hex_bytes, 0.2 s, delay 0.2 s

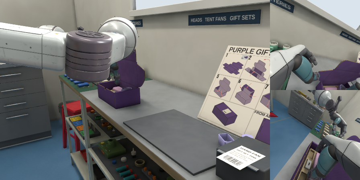R -122 252 1162, 0 100 0, -46 0 89, 55, tips 21 6 153, 21 109 155, 8 55 93. L -143 184 1382, 47 58 -67, -82 0 -58, 30, tips 22 -33 153, 30 -83 155, 6 -83 154. Base. Camera 368, -1 26 97, 100 6 0

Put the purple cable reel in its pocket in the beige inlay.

8135BD8027FE80188F9877FF84F8008007A4800800800800800800800800800800BF3800800800800800800800800800800800800
